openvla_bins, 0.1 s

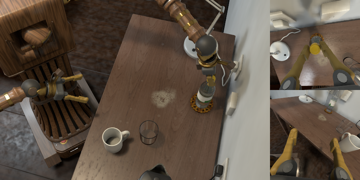R -220 -7 1368, 86 0 51, 28 84 -47, 100. L 303 -46 1300, 28 51 81, -14 86 -49, 30. Camera 1332, 0 -49 -87

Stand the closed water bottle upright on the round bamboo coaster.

128 128 128 128 128 128 254 128 128 128 128 128 128 1
